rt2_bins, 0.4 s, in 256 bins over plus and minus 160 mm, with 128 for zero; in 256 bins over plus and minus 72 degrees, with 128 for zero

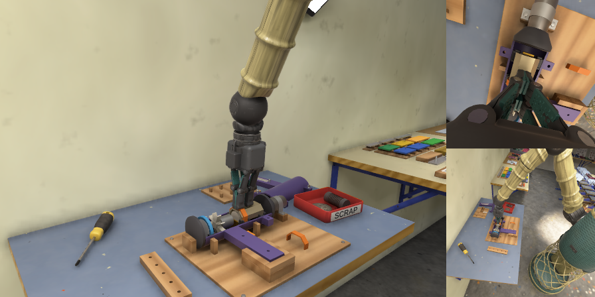R 601 -496 78, 3 0 -100, -88 47 -2, 0. Base. Camera 344 240 411, 38 -89 -25, -92 -39 1

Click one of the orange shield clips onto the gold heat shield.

0 128 128 154 128 128 128 255 128 128 128
